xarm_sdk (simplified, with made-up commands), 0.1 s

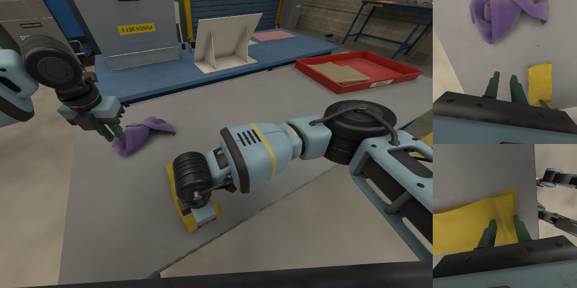R 354 33 15, 0 0 -100, -91 -40 0, 36. L 525 266 170, 11 0 -99, -1 -100 0, 24. Base. Head -3 48. Camera 201 -4 484, 67 -3 -74, -5 -100 0
right.set_servo_cartesian([354.1, 33.0, 15.3, 179.7, 0.1, -66.1])
right.set_gripper_position(280)
left.set_servo_cartesian([525.4, 266.0, 170.2, 179.9, -6.2, -0.4])
left.set_gripper_position(183)
base.move(0.0, 0.0, 0.0)
head.move(-3.0, 48.1)

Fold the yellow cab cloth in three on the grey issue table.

right.set_servo_cartesian([356.1, 34.0, 12.3, 179.8, -0.2, -65.9])
right.set_gripper_position(257)
left.set_servo_cartesian([525.7, 266.1, 170.0, 179.9, -6.2, -0.4])
base.move(-0.1, 0.2, 0.0)
